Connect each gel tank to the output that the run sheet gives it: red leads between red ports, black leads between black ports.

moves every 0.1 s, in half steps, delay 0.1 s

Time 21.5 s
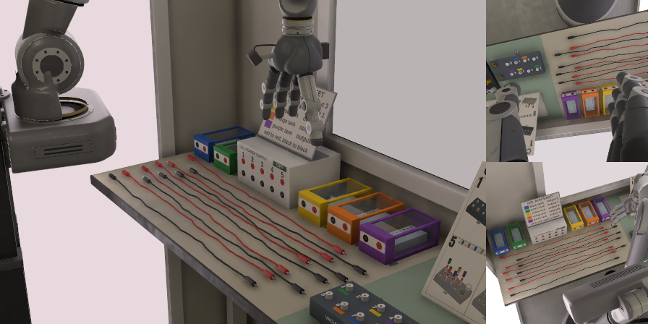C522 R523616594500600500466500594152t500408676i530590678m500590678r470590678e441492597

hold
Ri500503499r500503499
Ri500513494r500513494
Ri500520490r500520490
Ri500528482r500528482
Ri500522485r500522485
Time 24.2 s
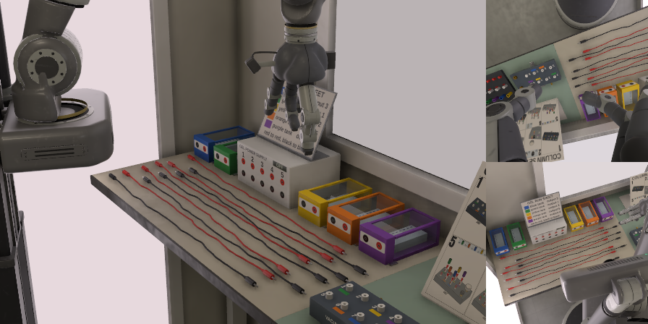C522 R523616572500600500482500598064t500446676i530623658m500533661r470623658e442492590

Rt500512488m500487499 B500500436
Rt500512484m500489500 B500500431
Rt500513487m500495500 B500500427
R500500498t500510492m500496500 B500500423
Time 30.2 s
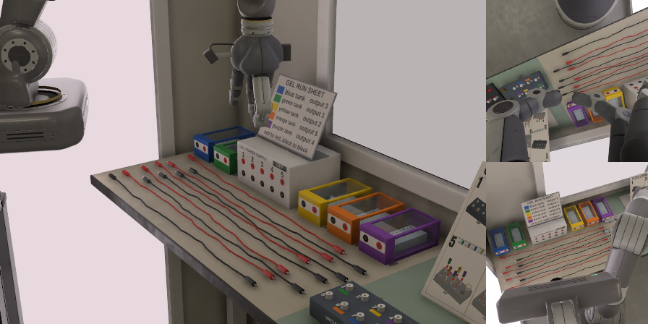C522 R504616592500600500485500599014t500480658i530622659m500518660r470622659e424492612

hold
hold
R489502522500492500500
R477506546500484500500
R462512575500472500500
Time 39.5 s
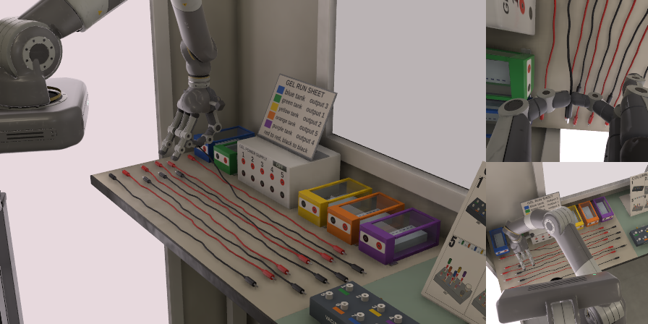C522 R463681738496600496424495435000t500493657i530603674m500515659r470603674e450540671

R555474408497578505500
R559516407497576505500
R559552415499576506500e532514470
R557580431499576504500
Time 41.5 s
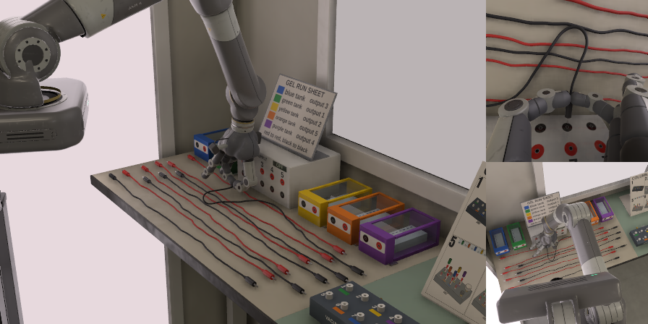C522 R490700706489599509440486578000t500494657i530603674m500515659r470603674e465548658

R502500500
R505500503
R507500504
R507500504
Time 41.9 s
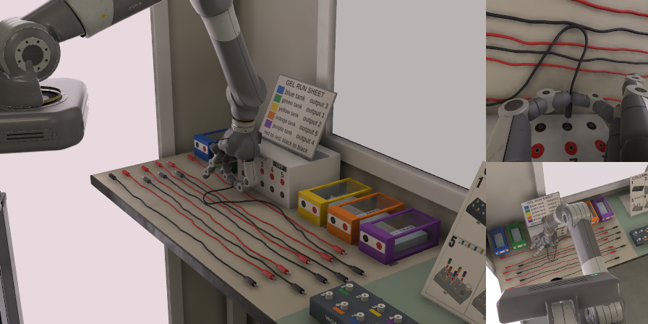C522 R491700707489599509440486578000t500494657i530603674m500515659r470603674e465549658

R507500506500500498500
R509498506503500495500
R505492505506498493500
R503488503505498495500
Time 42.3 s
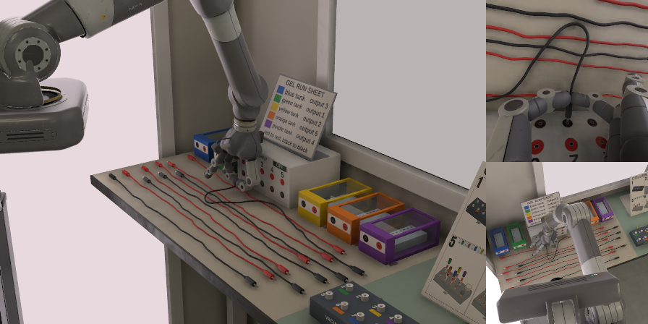C522 R492700708490599510439486578000t500494657i530603674m500515659r470603674e465549658

R501490502503500497500
hold
hold
hold
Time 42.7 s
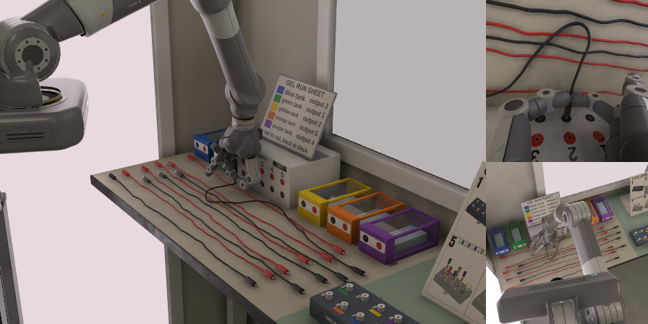C522 R492699708493599512439486578000t500493658i530603674m500515659r470603674e464547658

hold
R504498501500500498500t500506496m500491496
R505498503506500493500
R507496504509498490500m500490495
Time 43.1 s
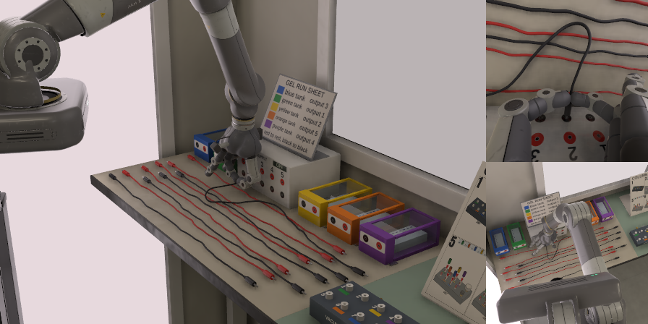C522 R493698708494599513438486578000t500493658i530603674m500515659r470603674e464547658

R509496504509498490500
R511496507506500493500
R512498509503500495500
R516498510
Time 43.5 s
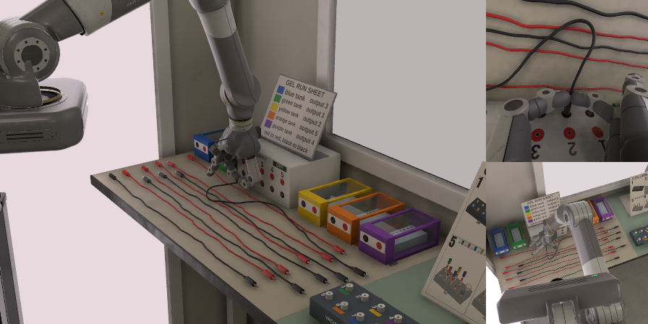C522 R494698709499598517437486576000t500493658i530603674m500515659r470603674e464545657

R518496510
R518496510
R520496511502500499500
R522496513
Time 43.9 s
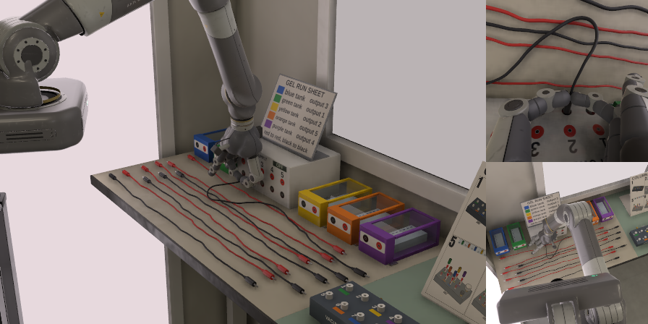C522 R495698710500598518437486576000t500493658i530603674m500515659r470603674e464546657

R520496511
R516496510
R513496507
R507496504
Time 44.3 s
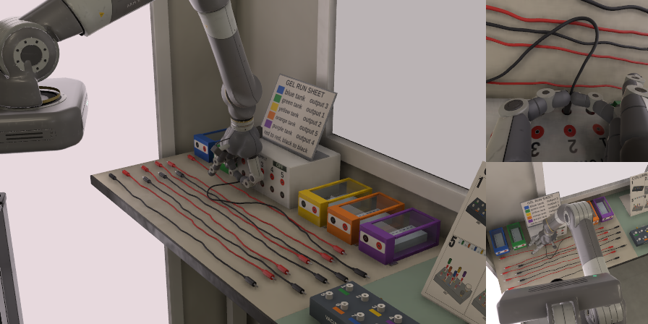C522 R495698710500598518437486576000t500493658i530603674m500515659r470603674e464546656

R504498501
hold
R504498501
hold
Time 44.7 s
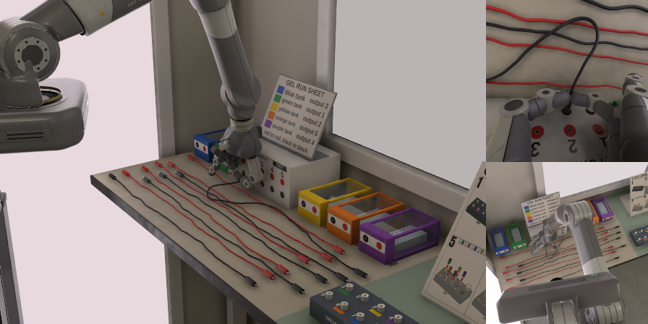C522 R495698710500598519437486576000t500493658i530603674m500515659r470603674e464545656

hold
Rm500490495
R502498499t500501497m500494497
R500498498t500492499i500513491m500499500r500513491
Rt500487500i500521484m500503501r500521484
R499498498t500487500i500519486r500519486
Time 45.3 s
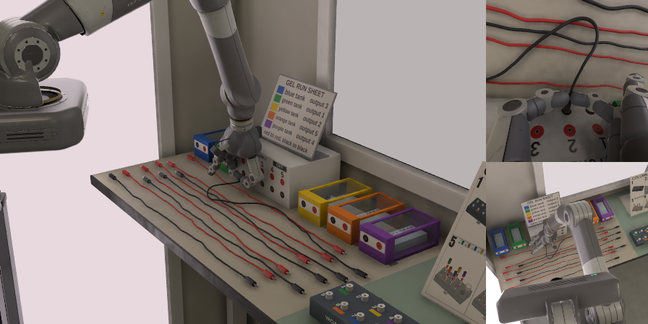C522 R495698710501598519437486576002t500490657i530606671m500515659r470606671e464545656

Ri500514489m500504501r500514489
R497502497t500496500i500508493m500502500r500508493
R497500497t500499500i500505495r500505495
R497492497t500501500
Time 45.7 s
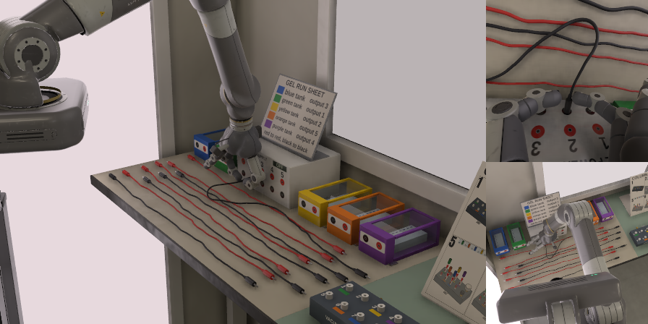C522 R495698710501598519437486576016t500479658i530622660m500518660r470622660e464545656

R498484500i500505496m500499500r500505496
R500478500i500505496r500505496
R500474498
R497476493i500501499r500501499
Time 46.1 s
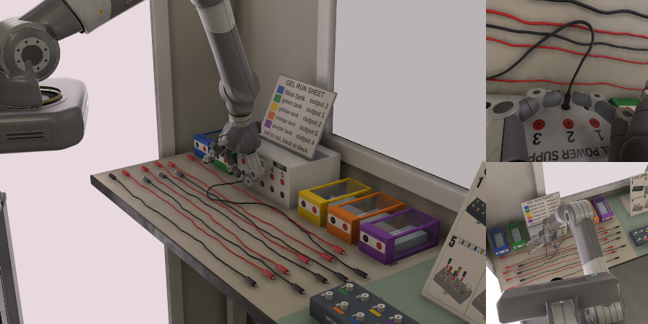C522 R494694709501598519437486576014t500480658i530625657m500518660r470625657e463542655

R495478486
R491476479500504500500
R490472473500508500500
R490470465498516500500
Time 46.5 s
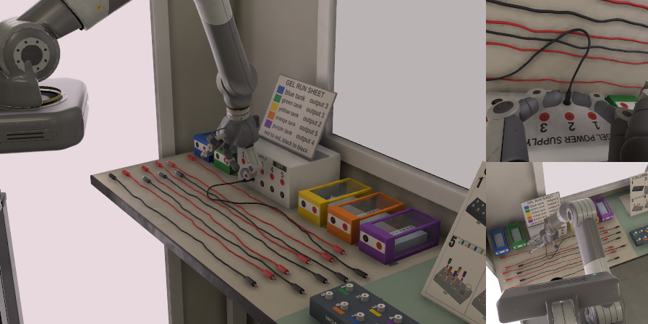C522 R493689706501598519438486577014t500480658i530623658m500517660r470623658e462537653

R489468458498524501500
R488468454500534502500
R490470448500544502500
R492474447498552501500
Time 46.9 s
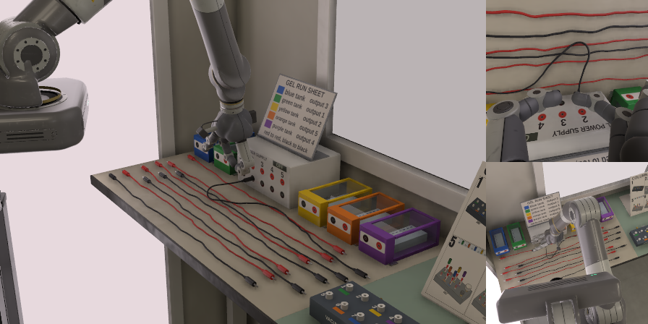C522 R491682696505598518457486589014t500480658i530623658m500517660r470623658e457528649

R494476447498562501500
R497478444498570501500
R499482442498574501500
R504486441498574501500
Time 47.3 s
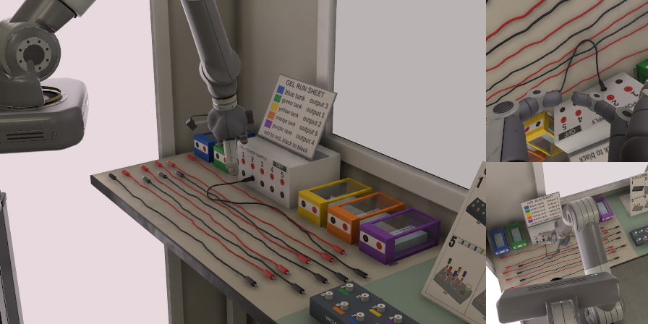C522 R490677684511599513505487599014t500480658i530623658m500517660r470623658e450519650

R506488442498574501500
R506492442497576503500e469492528
R509492443499576504500e475498529
R512496441500574502500
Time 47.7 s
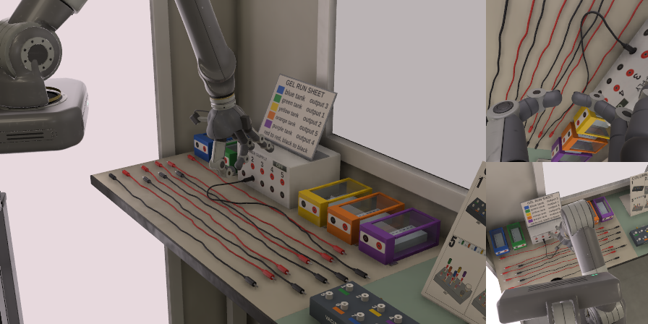C522 R491674671514599504559488580014t500480658i530623658m500517660r470623658e443516654

R514498442500574502500
R516500442500574502500
R518502443500574502500
R518504443500574502500
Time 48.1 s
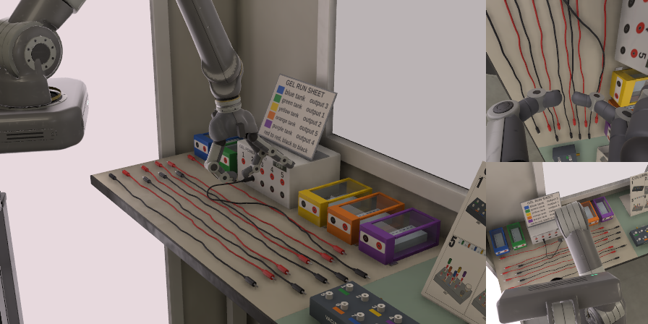C522 R494674658513599497593489534014t500480658i530623658m500517660r470623658e440517659

R522504443500574502500
R524506444501574502500
R524508444502574500500e513532522
R526508442502576500500
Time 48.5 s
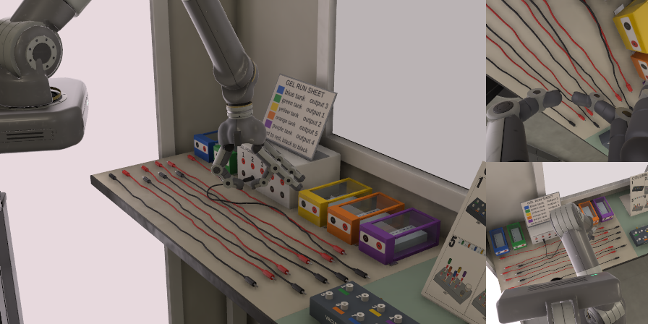C522 R499675645507599492597491477014t500480658i530623658m500517660r470623658e442522663

R527508445502576500500
R529510445500574500500
R529512447500574498500
R530512450502574499500
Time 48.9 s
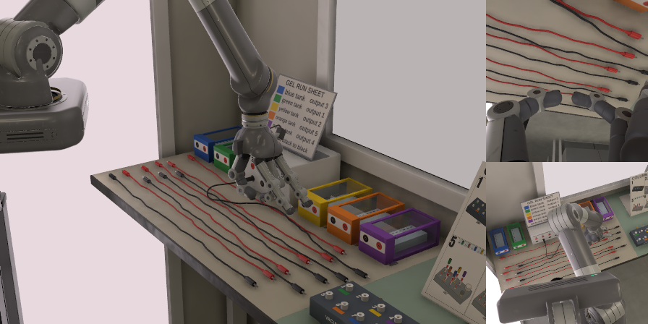C522 R505677633502600490567492427014t500480658i530623658m500517660r470623658e447531667

R533512448502574499500
R537512447502576499500
R536514451500576498500
R538514453500574498500e533556498
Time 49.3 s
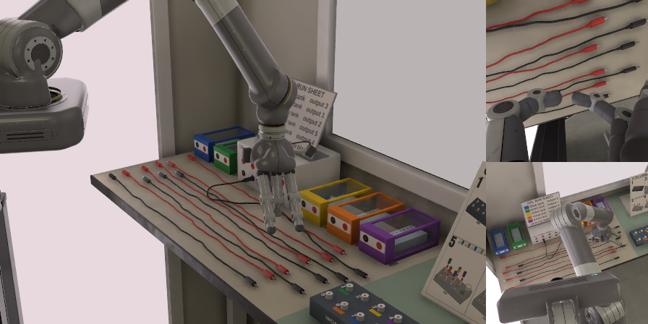C522 R512680621497600493515493401014t500480658i530623658m500517660r470623658e454541667

R539514456501574496500e532556493
R543514457501574496500e534554487
R543514459500574498500e535558484
R546514462500576498500
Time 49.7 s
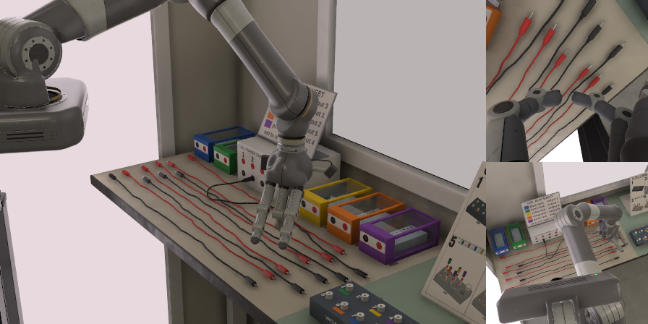C522 R521683612495600495458494409014t500480658i530623658m500517660r470623658e462553665

R548514464501574496500
R549514466499570496500
R552514469499568496500
R555512474499558498500
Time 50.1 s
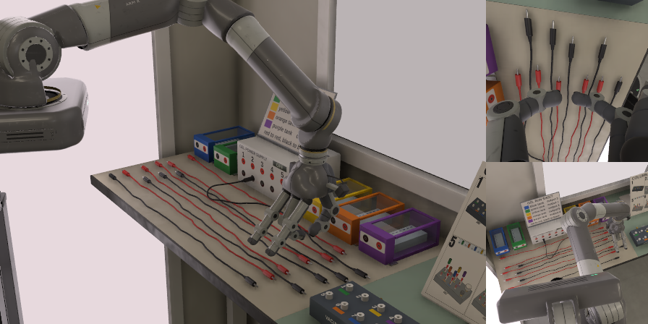C522 R532686604495600498416494446014t500480658i530623658m500517660r470623658e469566660

R555510478500548498500
R555510484500538498500
R556508489499530498500
R551506494499520498500
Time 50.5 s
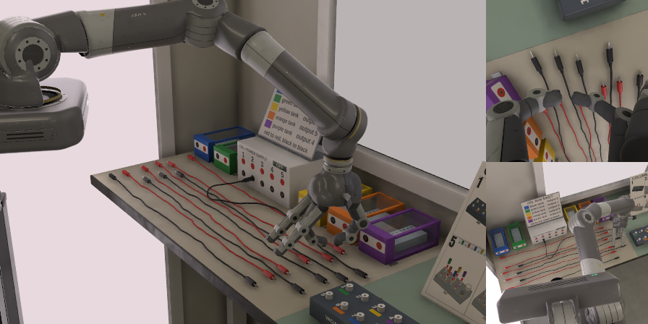C522 R544689600495600499403495478014t500480658i530623658m500517660r470623658e474576652

R544504498500510498500
R537500500500504498500
R528500503
R522500503
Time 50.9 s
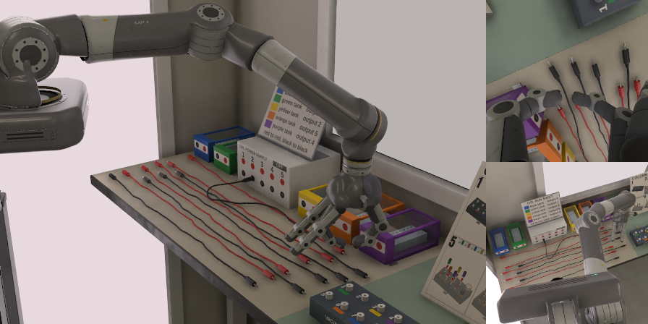C522 R553689599495600499401495486014t500480658i530623658m500517660r470623658e478582646

R516500504
R508500500
hold
R500500500
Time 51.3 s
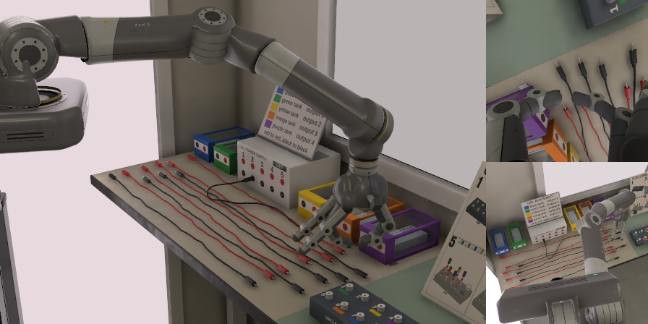C522 R556689600495600499401495486014t500480658i530623658m500517660r470623658e479583643

hold
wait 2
R498514500e497514503
R498530500500498500500
R500542500
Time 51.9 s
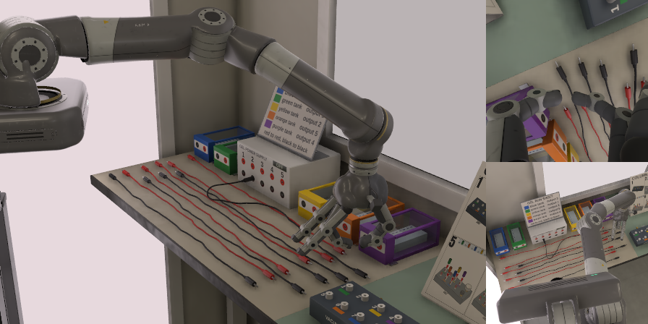C522 R556690600496600499401496486014t500480658i530623658m500517660r470623658e478584644

R500542498500498500500
R498540500
R500536500
R500530500
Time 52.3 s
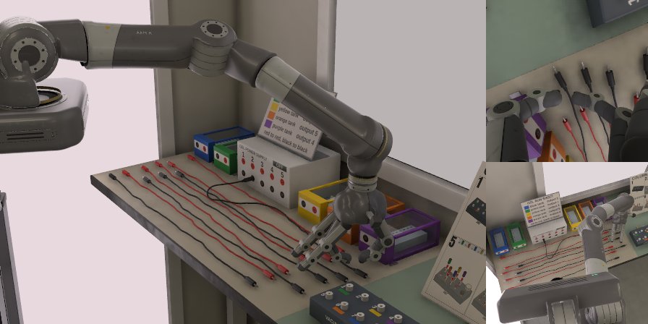C522 R556699599495600499401495484014t500480658i530623658m500517660r470623658e479590641

R498524500
R500514500
hold
hold
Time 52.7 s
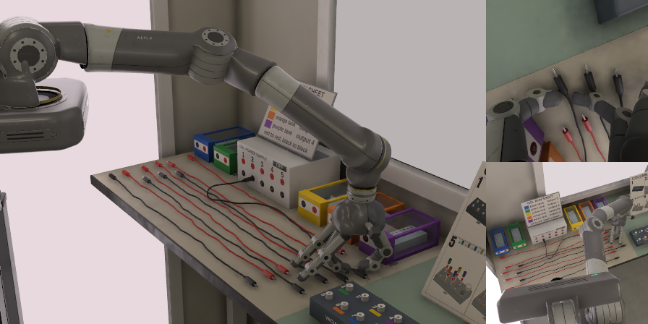C522 R556705600495600499401495484014t500480658i530623658m500517660r470623658e479594640

hold
Rt500504500m500495500
hold
Rt500504500
Rt500504500m500495500
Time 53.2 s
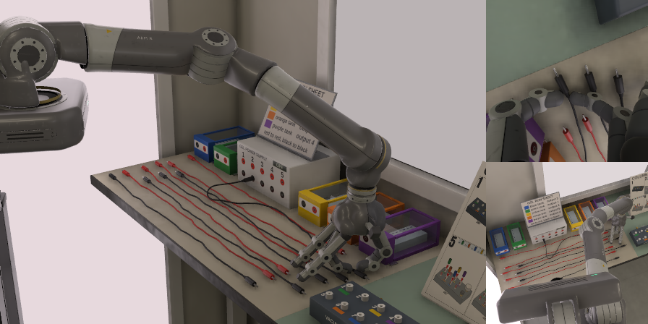C522 R556705600496600499401495484007t500483658i530623658m500514660r470623658e479594640

Rm500495500
Rt500503500m500495500
Rt500499500m500498500
Rt500502499i500501499m500496498r500501499
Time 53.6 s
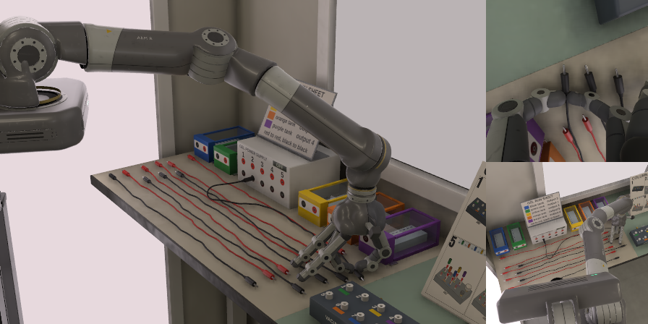C522 R556705600496600499401495484000t500486658i530623658m500510660r470623658e479594640

R500496500t500503498i500498502m500495497r500498502
R500480500i500496503r500496503
R500466500i500496503m500496498r500496503
R500460500t500503499i500496503m500495498r500496503
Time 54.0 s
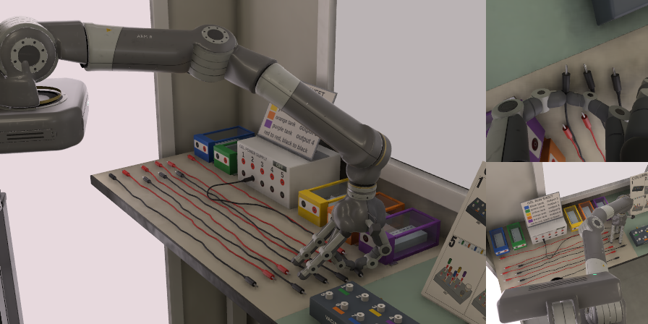C522 R556703600495600499401495484000t500486657i530621661m500508659r470621661e479592641

R498464500t500504498i500498501m500495497r500498501
R500478500i500499500m500494497r500499500
R500494500t500505498i500499500m500493496r500499500
Ri500501499m500492496r500501499
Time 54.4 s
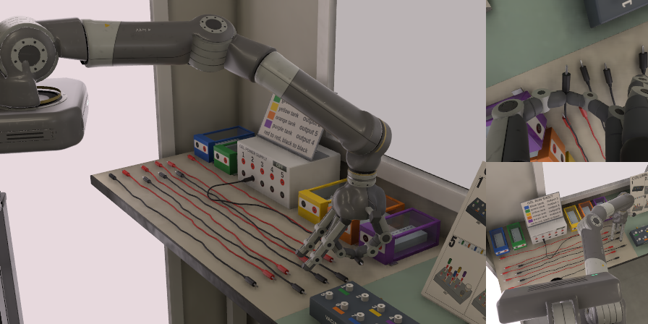C522 R556696600496600499401496484000t500487657i530610669m500508660r470610669e479587642

Rt500506497i500502499m500491495r500502499
Ri500502499r500502499
R500494502500498500500
R497474505500490500500
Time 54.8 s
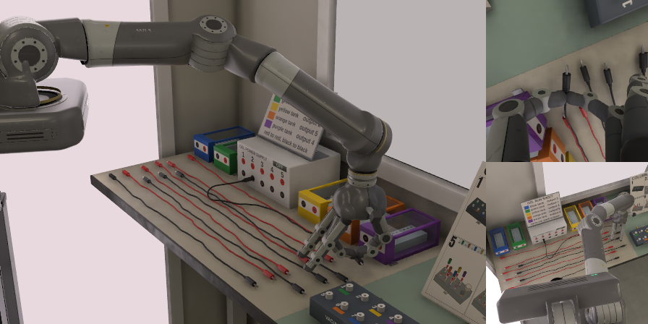C522 R556696600495600499401495484000t500487658i530608670m500508660r470608670e479587642

R491448510502480500500e492462525
R485420521502464500500
R476402531501452502500i500499500r500499500
R465396543503444503500
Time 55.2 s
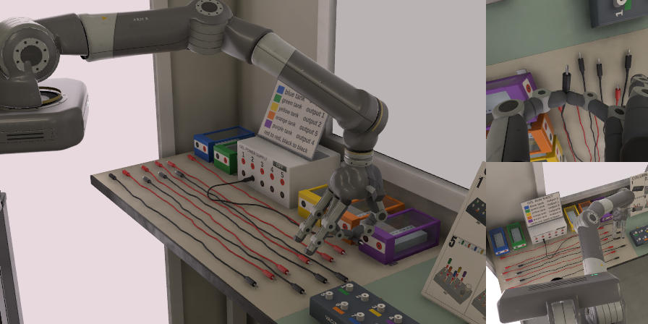C522 R554683603496600499407496464000t500487658i530609670m500508660r470609670e477579647

R454400555503440505500
R443414569503438507500i500495503r500495503
R434434581503438507500i500493504r500493504
R427462592503438507500e435434559
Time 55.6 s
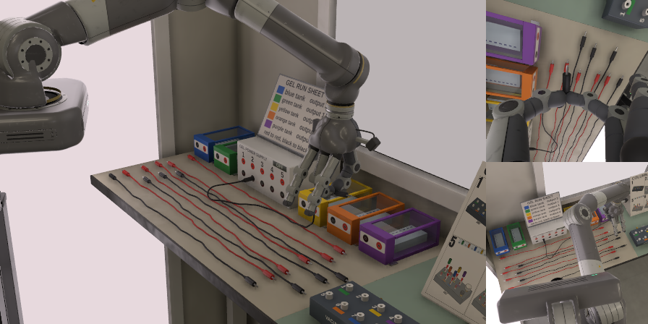C522 R543662616494600499433495426000t500487658i530606671m500508660r470606671e468557658

R426490598501438506500
R430522598501438506500i500497501r500497501
R437548594501440506500
R449570587499440506500i500497501r500497501
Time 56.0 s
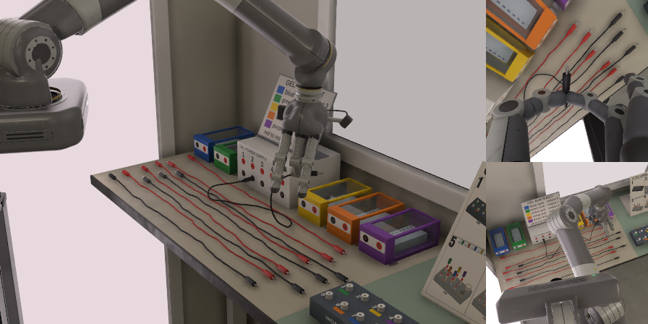C522 R529661635492600497469495405000t500487658i530600674m500508660r470600674e454545670

R460586581499438506500i500496502r500496502
R475598570499440506500
R487598556499442504500e505558522
R495584540499444504500e507554516
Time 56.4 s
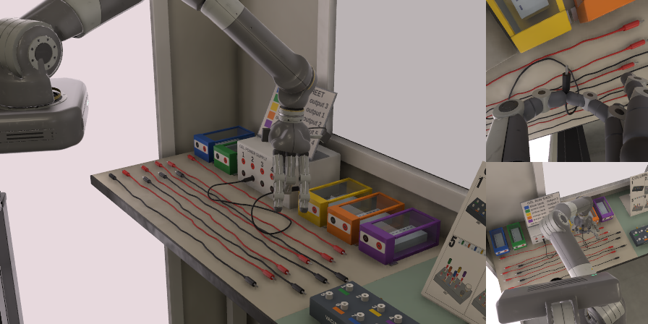C522 R519682654490599491521493402000t500487658i530596676m500508660r470596676e450551677

R502564527500452502500
R508542516500466500500
R510526511500480500500
R507512504
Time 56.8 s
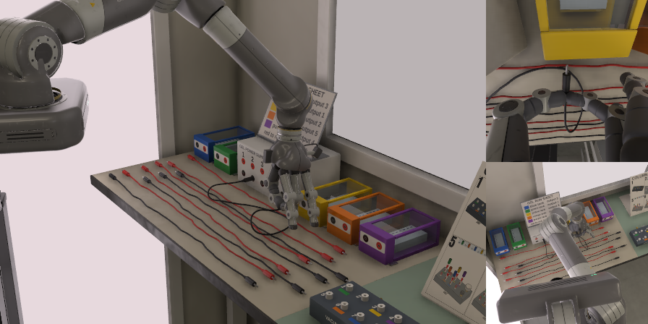C522 R520695659492599487551493414000t500487658i530595676m500508660r470595676e452561679

hold
hold
hold
hold
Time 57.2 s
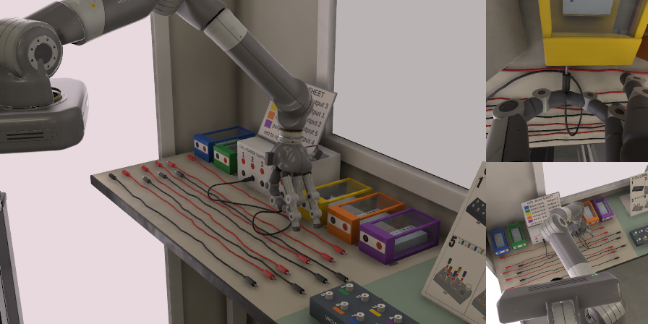C522 R521696660492599487552493415000t500487658i530595676m500508660r470595676e453563679

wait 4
R502500500
R504500501
R508500502
R509500504
R509500506502500499500
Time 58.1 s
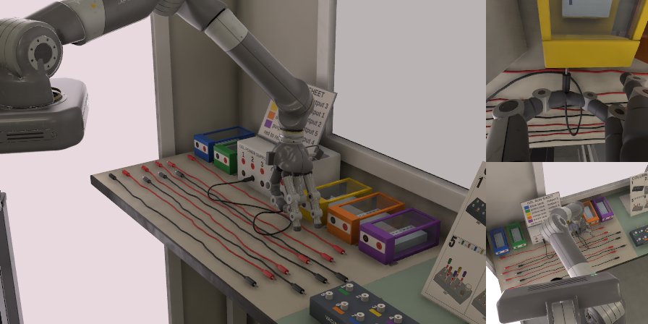C522 R521696660492599487552493415000t500487658i530595676m500508660r470595676e453563679

R507500506503500495500
R505498503504502493500
R503496503504502493500
R504496501
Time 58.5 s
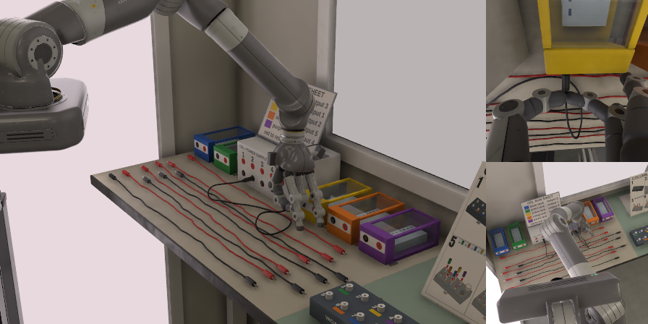C522 R523696661494599488552493415000t500487658i530595676m500508660r470595676e453562679

hold
hold
hold
hold
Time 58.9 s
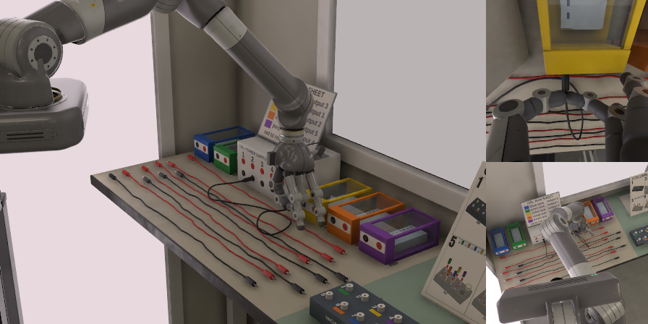C522 R524696661497599490551493414000t500487658i530595676m500508660r470595676e453561679

hold
hold
hold
R502498500503502497500t500507496m500489494
R505498503506504491500
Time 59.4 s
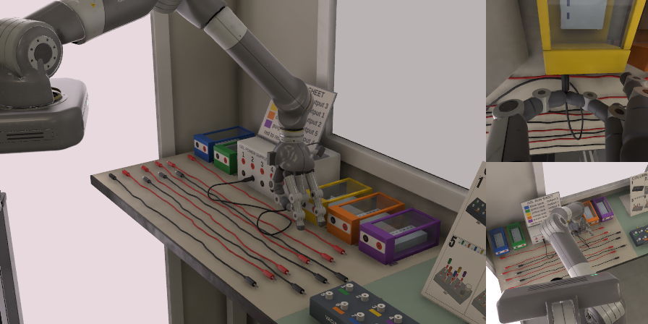C522 R524696661497599490551493414000t500487658i530595676m500508660r470595676e453561679

R509496506507504487500
R509496506505502489500
R510496509504502493500
R512496511
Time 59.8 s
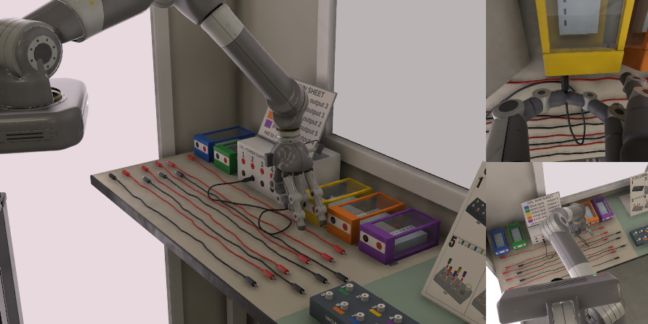C522 R525695662504600494548493413000t500487658i530595676m500508660r470595676e452558678

R513496513
R513496513
R515494516
R517494516t500509495m500488493
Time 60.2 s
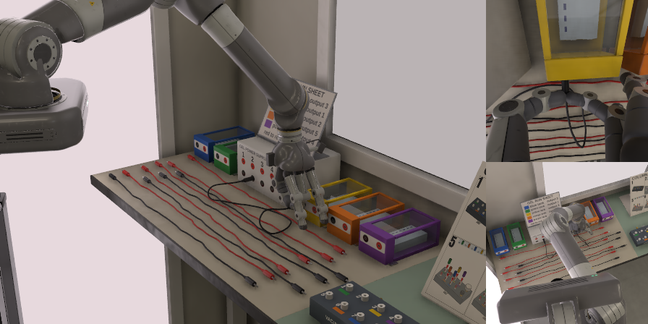C522 R526695663504600494548493412000t500486659i530595676m500508661r470595676e452559678

R519492517
R517492516
R512494511
R508496508
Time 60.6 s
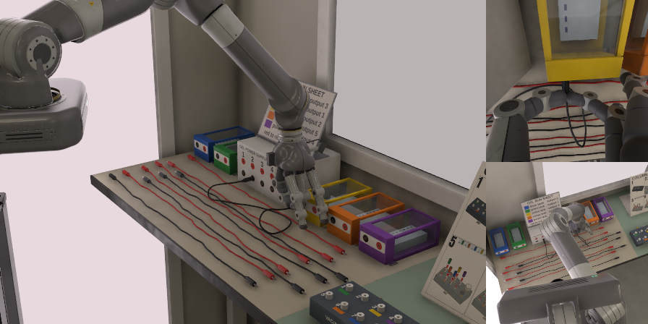C522 R526695663504600494548493412000t500487659i530595676m500508661r470595676e452559678

R505496505
R501496502
R502498500
hold
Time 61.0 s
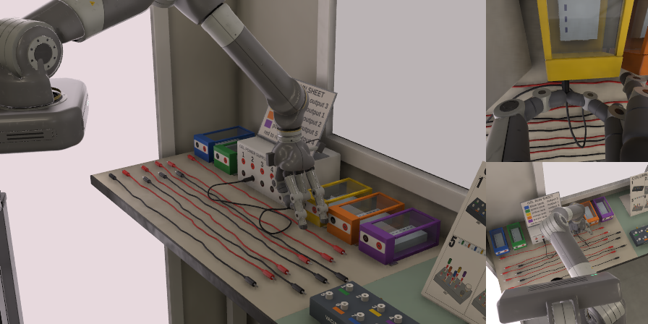C522 R526695663505600494548493412000t500487659i530595676m500508661r470595676e452558678

hold
R500498500i500501499r500501499
Rt500504496i500510495m500494495r500510495
R498498500t500497498i500523486m500504498r500523486
Rt500493499i500522486m500509499r500522486
R496498499t500493499i500519486m500510500r500519486
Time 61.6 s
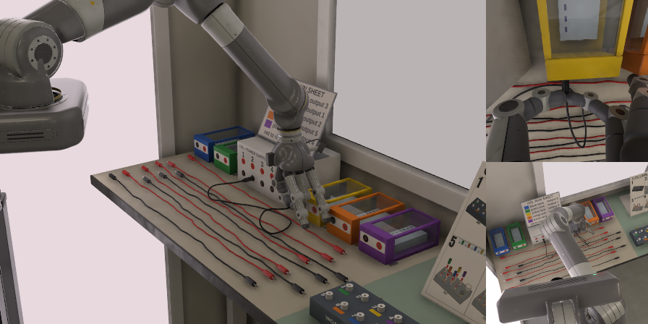C522 R526695663505600495548493412000t500486658i530609669m500509659r470609669e452558678

R497498497i500512491r500512491
Rm500503501
R499498498t500499500
R498482500
